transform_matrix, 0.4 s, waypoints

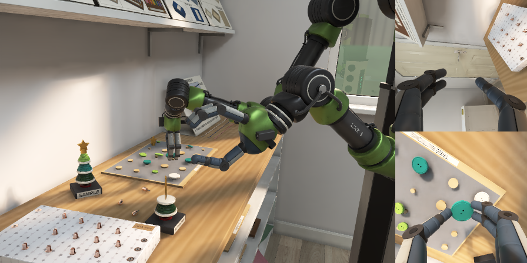R 591 -194 881, 0 -1 -100, -30 95 -1, 33, tips 0 -25 145, 12 26 146, -12 25 146. L 507 337 1093, 96 26 -13, -13 -3 -99, 53, tips 0 35 145, 12 -35 146, -12 -35 146. Base. Camera 512 907 1265, -1 -96 -26, -100 0 4
right matrix: -0.955 -0.297 0.003 0.591 -0.297 0.955 -0.009 -0.194 0.000 -0.009 -1.000 0.881; gripper: 0.033; thumb: 0.000 -0.025 0.145; index: 0.012 0.026 0.146; middle: -0.012 0.025 0.146
left matrix: 0.261 -0.126 0.957 0.507 -0.965 -0.033 0.259 0.337 -0.001 -0.991 -0.130 1.093; gripper: 0.053; thumb: 0.000 0.035 0.145; index: 0.012 -0.035 0.146; middle: -0.012 -0.035 0.146
base: 0.000 0.000 0.000

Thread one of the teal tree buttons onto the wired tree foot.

right matrix: -0.790 -0.614 0.004 0.591 -0.614 0.790 -0.001 -0.114 -0.003 -0.003 -1.000 0.901; gripper: 0.019; thumb: 0.000 -0.010 0.140; index: 0.012 0.012 0.142; middle: -0.012 0.013 0.143
left matrix: 0.256 -0.135 0.957 0.507 -0.967 -0.038 0.253 0.337 0.002 -0.990 -0.140 1.092; thumb: 0.000 0.036 0.145; index: 0.012 -0.034 0.146; middle: -0.012 -0.034 0.146
base: -0.001 0.000 0.001
